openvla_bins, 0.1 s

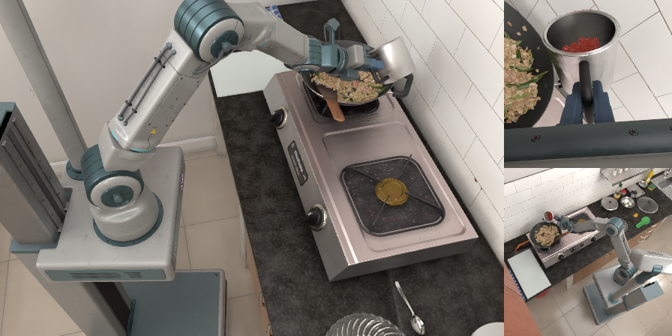R 322 -263 1199, 87 0 50, 49 -13 -86, 11. Base. Camera 1100, -1 -61 -79

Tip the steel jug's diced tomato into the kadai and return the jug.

128 127 129 113 131 117 0 128 128 128
